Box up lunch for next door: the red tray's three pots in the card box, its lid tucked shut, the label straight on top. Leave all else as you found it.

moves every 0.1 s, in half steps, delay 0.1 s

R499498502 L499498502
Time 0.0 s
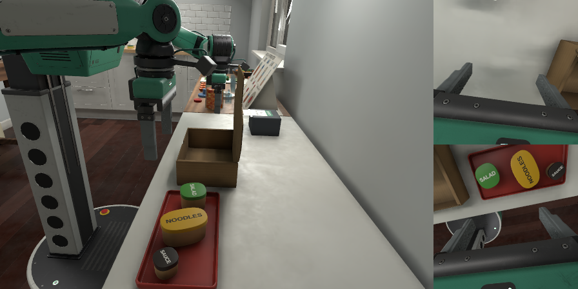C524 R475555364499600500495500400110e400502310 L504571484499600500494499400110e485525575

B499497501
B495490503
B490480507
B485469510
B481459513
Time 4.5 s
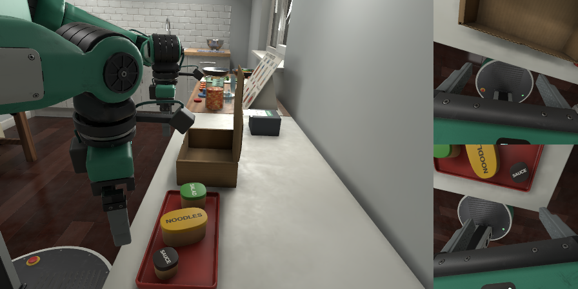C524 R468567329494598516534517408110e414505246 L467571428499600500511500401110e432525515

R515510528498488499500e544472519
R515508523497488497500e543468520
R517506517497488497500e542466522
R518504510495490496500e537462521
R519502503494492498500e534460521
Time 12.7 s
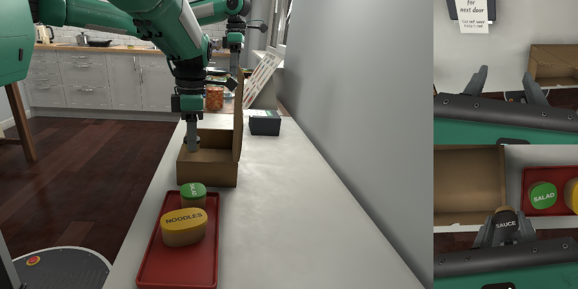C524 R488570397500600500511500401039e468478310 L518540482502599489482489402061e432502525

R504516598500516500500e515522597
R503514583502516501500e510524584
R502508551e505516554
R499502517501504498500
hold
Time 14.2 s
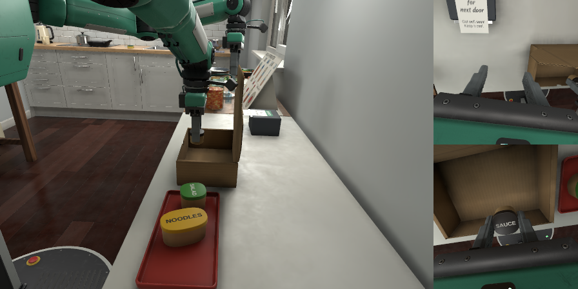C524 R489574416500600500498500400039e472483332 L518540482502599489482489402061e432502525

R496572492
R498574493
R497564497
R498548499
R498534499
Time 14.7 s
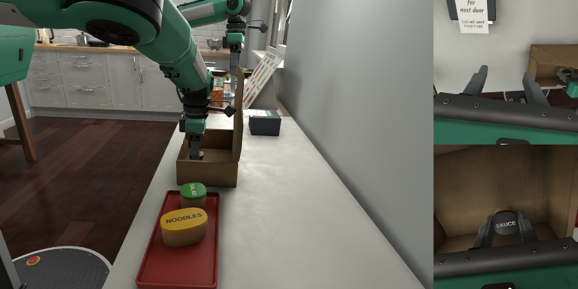C524 R489591415500600500498500400039e472493334 L518540482502599489482489402061e432502525

R497526497
R498512499
hold
hold
R500508497500500500513
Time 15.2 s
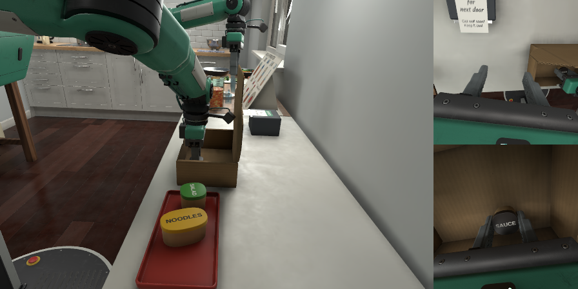C524 R489595415500600500498500400039e472496335 L518540482502599489482489402061e432502525

hold
hold
R496496499
R497490497
R497464497
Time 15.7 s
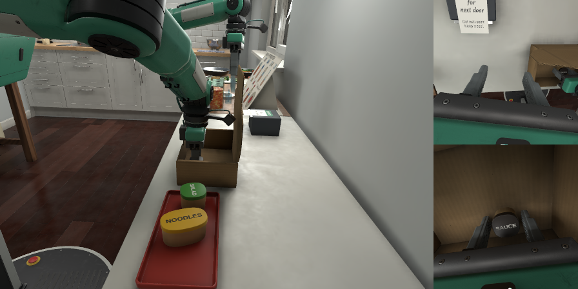C524 R489596415500600500498500400052e472497335 L518540482502599489482489402061e432502525

R500432497
R499406492
R497402479500498500528e499440467
R495426446500492500500e495450444
R497460414500486500500e490470419
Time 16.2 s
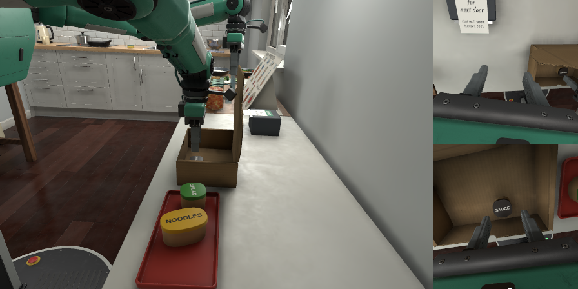C524 R489579414500600500499500400052e472486330 L518540482502599489482489402061e432502525

R499488392502482501500e485486403
R499500387502482501500
R497506388499482502500
R498506391497484500500
R498504391498484499500
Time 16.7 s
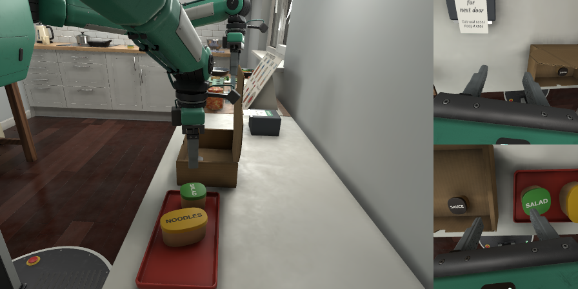C524 R489575385500600500515500401080e467481305 L518540482502599489482489402061e432502525

R497504388500482500500e461496413
R499506387500482500500e456494413
R499506389500484500500
R497506395499484502500
R498502409499486502500
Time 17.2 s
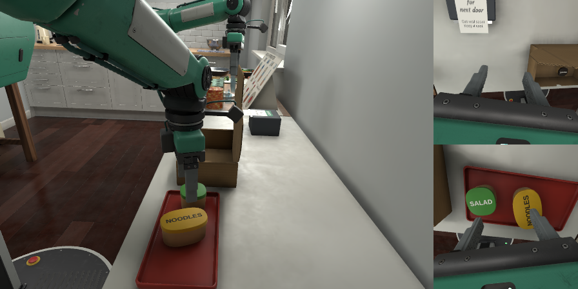C524 R489577357500600501530501405080e456480282 L518540482502599489482489402061e432502525

R498500443
R497500479498496499500
hold
hold
R499498502
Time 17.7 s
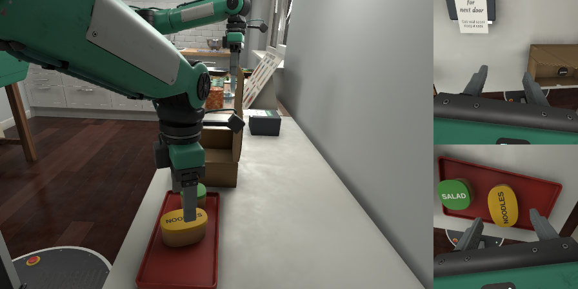C524 R488577347500600500536500407080e449481272 L518540482502599489482489402061e432502525

hold
hold
R499496502
hold
hold
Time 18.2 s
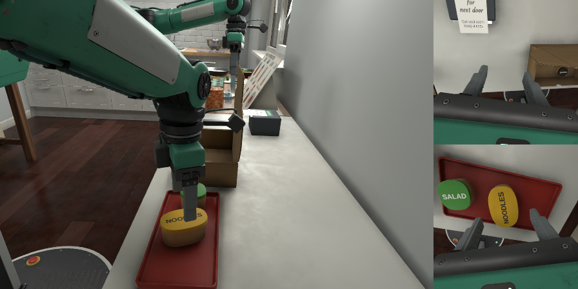C524 R488577347500600500535500407080e449481273 L518540482502599489482489402061e432502525

hold
R499522502500502500500
R497544503
R497554503e517522520
R499550502
R499546502
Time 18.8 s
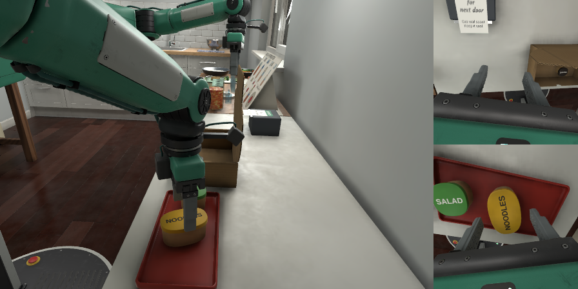C524 R488584347500600500535500406080e451484275 L518540482502599489482489402061e432502525

R497542500500500500476
R500526500
hold
hold
hold
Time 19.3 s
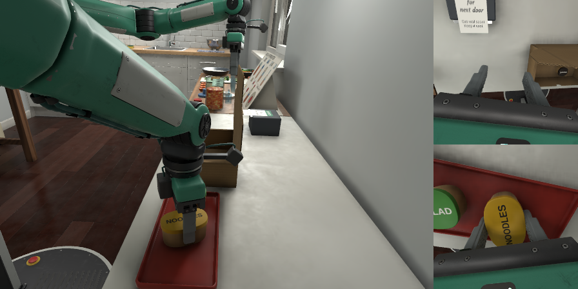C524 R489593348500600500535500406058e453488277 L518540482502599489482489402061e432502525

R497468500500500500497
R499434502
R499404510
R499400523500502500500e497456500
R505416554500506500500e518458531
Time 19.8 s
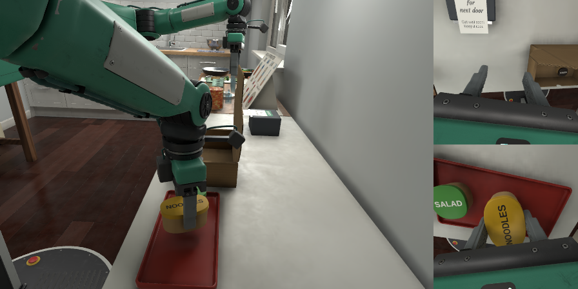C524 R489582348500600500535500406057e451483275 L518540482502599489482489402061e432502525

R510444581500510500500e539474562
R513468600500512500500e550488581 L499500502
R513478605500514500500e550494589
R512484607500514500500e546498591
R512484607501512498500e542502596
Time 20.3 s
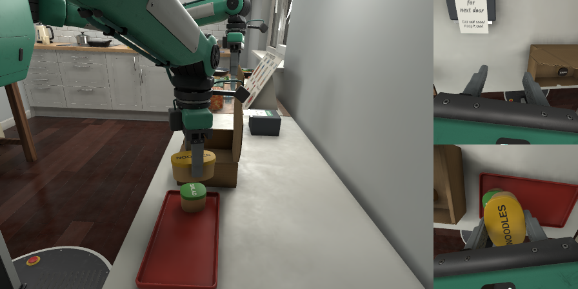C524 R492569369500600499526500403057e460476289 L518540482502599489482489402061e432502525

R512490607501512498500e536506593
R512494607501512498500e533510598
R513500605500514500500e529516603
R513506605500514500500e523520603
R513510605501512498500e518522604
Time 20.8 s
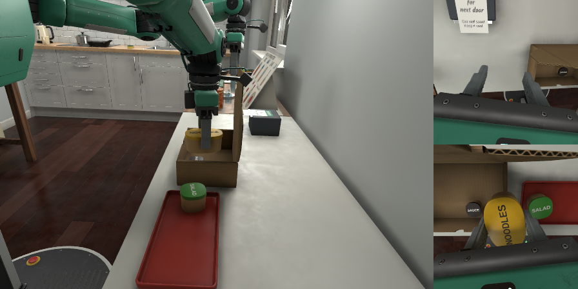C524 R496567397500600499515499401057e469477314 L518540482502599489482489402061e432502525

R513514605501512498500e512526607
R513516605501512498500
R513518602501512498500
R512516594501512498500
R510512581501510498500
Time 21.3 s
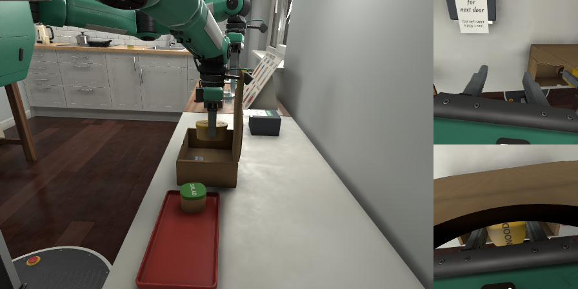C524 R500571425500600499503499400057e472484342 L518540482502599489482489402061e432502525

R506506549501506498500
hold
hold
hold
hold
